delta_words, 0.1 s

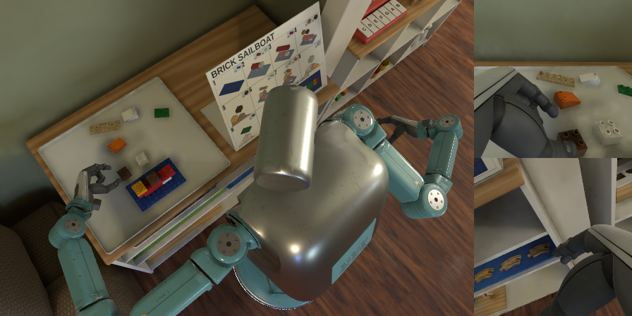R 555 1085 504, -75 55 -36, -15 40 91, 96, tips 15 -12 123, 21 106 124, 4 106 125. L -309 986 315, 58 64 50, 66 -1 -75, 22, tips 15 -21 124, 15 -73 126, 6 -44 74. Base. Camera 1823, 5 93 36, 100 -6 0

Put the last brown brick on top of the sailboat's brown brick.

R right 0t500500500 L right 12 down 18 away 11 tipaway 0t500500500i499500500m500500500 B500500500
